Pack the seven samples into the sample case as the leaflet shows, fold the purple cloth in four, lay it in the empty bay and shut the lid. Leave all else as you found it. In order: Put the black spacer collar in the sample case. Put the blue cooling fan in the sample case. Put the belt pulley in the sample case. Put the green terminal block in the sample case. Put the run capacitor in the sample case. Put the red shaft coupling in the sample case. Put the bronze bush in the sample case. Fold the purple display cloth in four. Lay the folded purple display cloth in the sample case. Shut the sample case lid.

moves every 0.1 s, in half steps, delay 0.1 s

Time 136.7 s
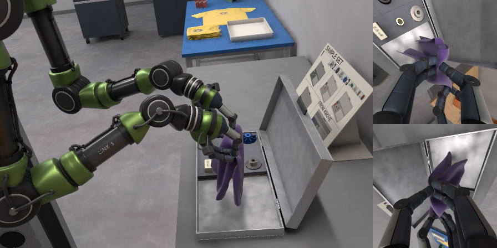C532 R517636427544588516410543508000t500490645i512502646m488502645e400612383 L517636451543589484574454451000t500515644i512498646m488498645e401613496

R613508483494502498500 L613508483
R607516482493502500500 L608514484503500499500
R596528484493502503500 L595528485503500502500
R556554490494500505500 L556554490504500508500
R509580497495500511500 L508580496505500511500
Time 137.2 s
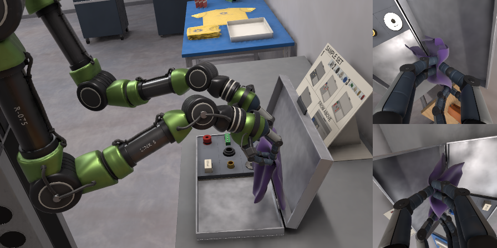C532 R539641424543590512410542507000t500490645i512502646m488502645e418614391 L539642448542590486575457450000t500515644i512498646m488498645e421609490

R463594501497500515500 L464594499504500515500
R439594504496500519500 L438594501505500518500
R426590505497500522500 L427588503505500521500
R426586505495500525500 L424586504507500525500
R423584505493500527500 L423586505509500526500
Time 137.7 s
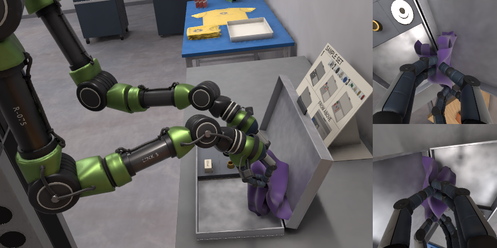C532 R528661424530595509405529505000t500490645i512502646m488502645e413614390 L529661448529595489580470448000t500515644i512498646m488498645e417610491

R422582504493500527500 L423584503509500526500
R419580505493498527500 L417582504511500527500
R415578504493500527500 L414576501509500526500
R412574505492500526500 L412572505509500526500
R412570505491500523500 L412570505509500523500
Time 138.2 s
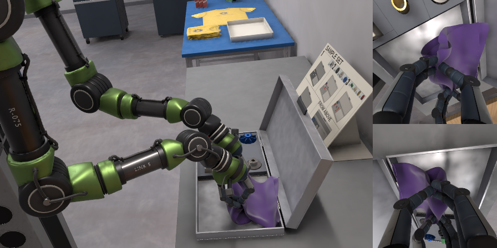C532 R511678425511599504401511504000t500490645i512502646m488502645e409613387 L511678449511599496584489447000t500515644i512498646m488498645e411612492

R417562504494500520500 L419560505508500520500
R430548503494500515500 L431550506506500516500
R454530503498500511500 L454530503
R476514500
L490506500501500503500
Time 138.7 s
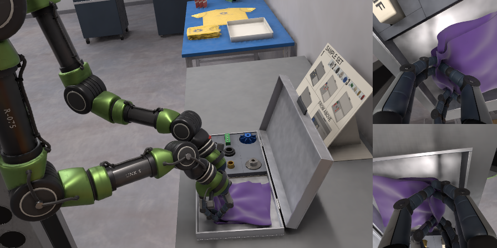C532 R498687425501600500400501504000t500490645i512502646m488502645e406613385 L499687450501600500585499447000t500515644i512498646m488498645e407612493

hold
hold
hold
L497498501
hold
hold
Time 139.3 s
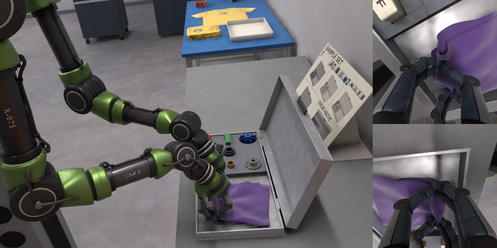C532 R498688425500600501400500504000t500490645i512502646m488502645e406613385 L499687450500600500585500447000t500515644i512498646m488498645e407612493

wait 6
Rt500523487i500482490m500485492 Lt500478489i500517490m500514492
Rt500511494i500496496m500497497 Lt500488495i500504496m500502497
Rt500496500i500511500m500512501 Lt500501500i500489500m500488501
Rt500490501i500516501m500516502 Lt500505502i500484501m500483502
Rt500488502i500517501m500517502 Lt500507502i500483501m500483502
Rt500488502i500511501m500510501 L500498500t500507503i500489501m500490502
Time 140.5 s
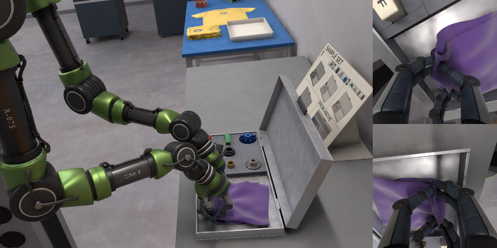C532 R497688425500600500400500504011t500485645i512513646m488513646e406613385 L499687450500600500585500447012t500516644i512487646m488486646e407612493

Rt500495500i500504500m500504500 Lt500506501i500496500m500497500
Rt500499500 L500498500t500504501
R503482502t500502500i500499500m500499500 L498484503i500501500m500501500
R507452505t500501500 L496460512
R521416515499500502500t500505499i500496499m500496499 L493432534500502500500t500511500i500492500m500491500
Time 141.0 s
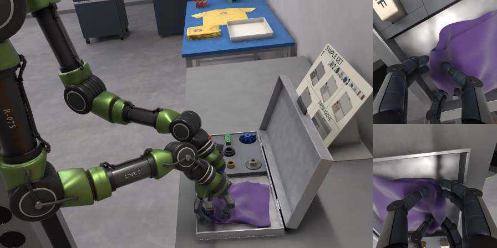C532 R498687425500600500400500504024t500479646i512519647m488520647e406613385 L499686450500600500585500447025t500523646i512480647m488481646e406613493

R542390527t500501500i500499500m500499500 L489410565498504499500t500507500
R571382542499500504500 L485408599
R592386554500500507500i500501500m500501500 L481420626497504501500t500500499
R604394560500500507500i500501500m500501500 L480434642497504501500
R609396563500500507500 L478442648499504502500
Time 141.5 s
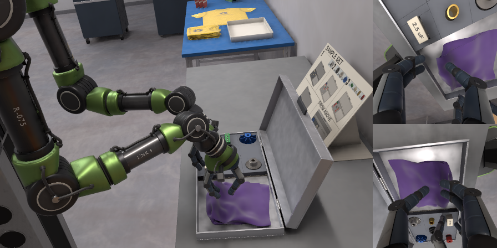C532 R510665432498600500400498504021t500480646i512518646m488518647e421614393 L496669467500600499584499445040t500529646i512473647m488472646e397614498

R605394563500500507500 L474438643
R601386562500500507500 L467428635502500501500
R596382559 L462418629504496501500
R593378559501502506500 L460412625504494501500
R594382557501502506500 L459416620504494501500
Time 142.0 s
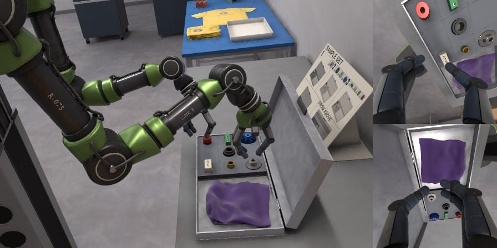C532 R530645444493600500400493504022t500480646i512519646m488519647e443609405 L491657493500600498583499445040t500529645i512472647m488472646e391614499

R601388558500500507500 L464424612504496501500
R611398557500500507500 L470438596
R620410558500498510500 L479452576
R622426555500498510500 L486468551
R616446551502498508500 L491482528
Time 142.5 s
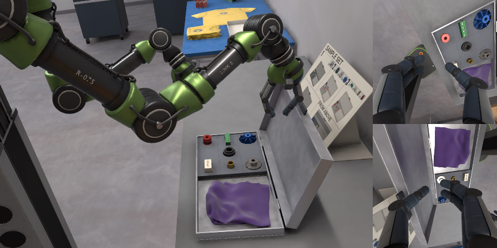C532 R552623457487599500401487505022t500480646i512519646m488519647e469592419 L484642515501600500585499447040t500529645i512472647m488472646e392614498

R592470539501500506500
R561498528502500504500
R530514516
hold
hold
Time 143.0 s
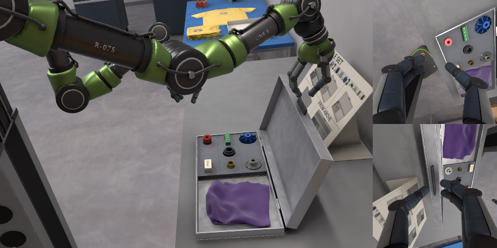C532 R571618465481598500402481504022t500480646i512519646m488519647e487571427 L483640519500600500585500447040t500529645i512472647m488472646e393614499

hold
hold
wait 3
R498498496 L499498497
hold
hold
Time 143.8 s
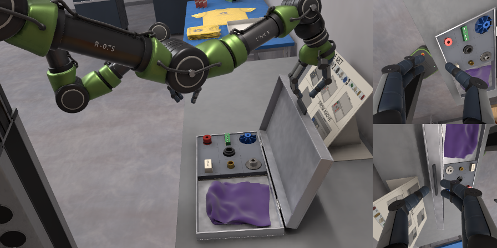C532 R571618466482598501402482504022t500480646i512519646m488519647e487571427 L483640519500600500585500447040t500529645i512472647m488472646e393614499

R492518494
R488538492
R486548493
R485538494
R464514499500500490500
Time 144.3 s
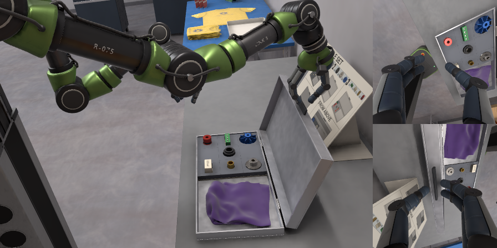C532 R569624465482598501402482504022t500480646i512519646m488519647e485574426 L484640519500600500585500447040t500529645i512472647m488472646e393614499

R438494501498500479500
R407482504498500467500 L497500498
R384476503498500460500
R368482504498500457500
R366488505497500454500t500499499i500503500m500503500
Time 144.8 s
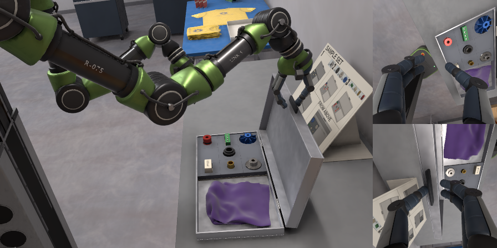C532 R555623465501600500400501504023t500479646i512519646m488519647e464595421 L484640519500600500585500447040t500529645i512472647m488472646e393614499

R367502503497502454500
R370510502497500452500t500497499i500504500m500504500
R371522504497500452500t500497499
R374530503498500450500t500495500i500504500m500504500
R377542503498500450500
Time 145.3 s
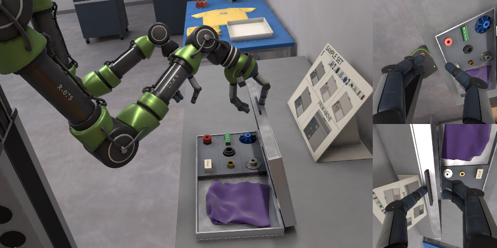C532 R529624466534594498406534504030t500475645i512523647m488523647e433610409 L483640519500600500585500447040t500529645i512472647m488472646e393614499

R380550502498500450500i500504500m500504500
R386562504497500454500
R393570504497500459500
R405582505498498472500
R416590503
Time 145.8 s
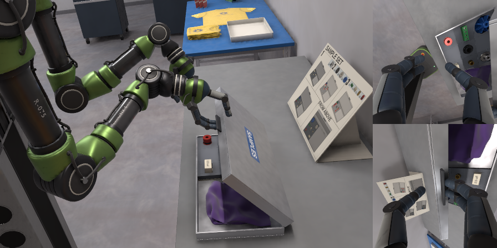C532 R507634467561579497421561503038t500472645i512527647m488527647e419614394 L483640519500600500585500447040t500529645i512472647m488472646e393614499

R426598502501500498500
R436604502
R444610500 L498498499
R454614500499500504500i500498500m500498500
R463614501
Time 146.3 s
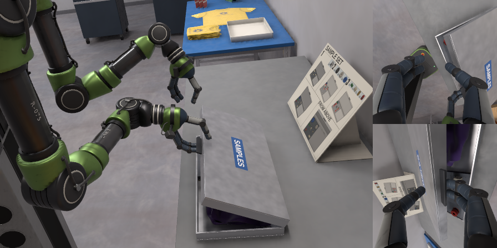C532 R491657468566575497425566503039t500472645i512528647m488528647e416614388 L484640519500600500585500447040t500529645i512472647m488472646e393614499

R471606500499500504500m500498499
R481586499
R488566499502500504500i500497499m500497499
R493546500
R496534499
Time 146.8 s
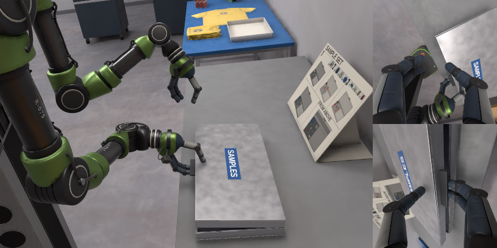C532 R486676468564577497423564503038t500472645i512528647m488528646e417614392 L484640519500600500585500447040t500529645i512472647m488472646e393614499

R497526498
R498520499499500502500
R498512499
Ri500499500m500499500
Ri500501500m500501500
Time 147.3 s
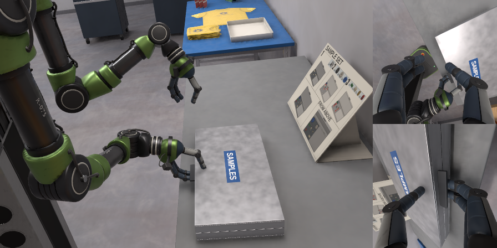C532 R486681468564577497423564503038t500471645i512526646m488526646e418614394 L483640519500600500585500447040t500529645i512472647m488472646e393614499

hold
hold
R472498498t500492500i500510500m500510500
R444484500501500503500t500491500
R424448501502500508500t500491500
R426410502500500517500t500497500
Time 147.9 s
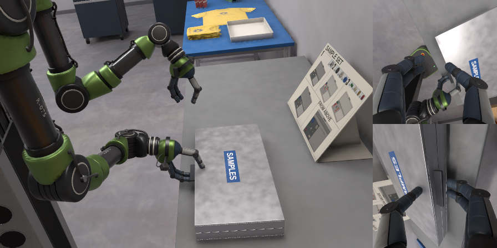C532 R483680468564577497423564503051t500465645i512532646m488532646e417614393 L484640519500600500585500447040t500529645i512472647m488472646e393614499

R447384500502500533500
R470380498501500547500t500502500
R487394498502498550500
R494418498500498542500
R496450499501498527500
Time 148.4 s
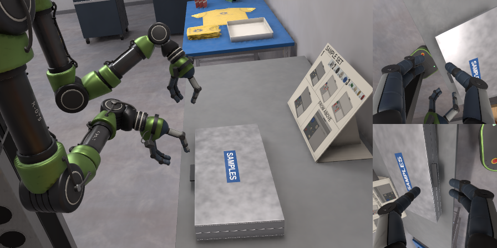C532 R472658468541591498409541503056t500463645i512536646m488536646e416613385 L483640519500600500585500447040t500529645i512472647m488472646e393614499

hold
hold
hold
R499498497
hold
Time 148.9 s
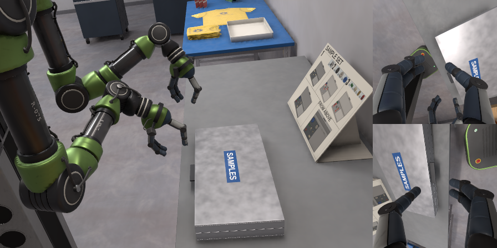C532 R471654468533594499406533503056t500463645i512536646m488536646e416613386 L483640519500600500585500447040t500529645i512472647m488472646e393614499

hold
hold
hold
hold
hold
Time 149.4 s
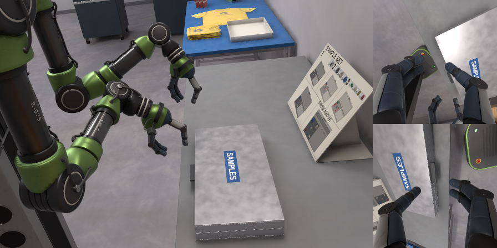C532 R472654468533594499406533503056t500463645i512536646m488536646e416613386 L484640519500600500585500447040t500529645i512472647m488472646e393614499

hold
hold
hold
hold
hold
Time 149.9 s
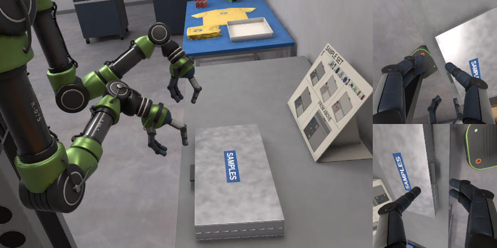C532 R472654468533594499406533503056t500463645i512536646m488536646e416613386 L484640519500600500585500447040t500529645i512472647m488472646e393614499

done
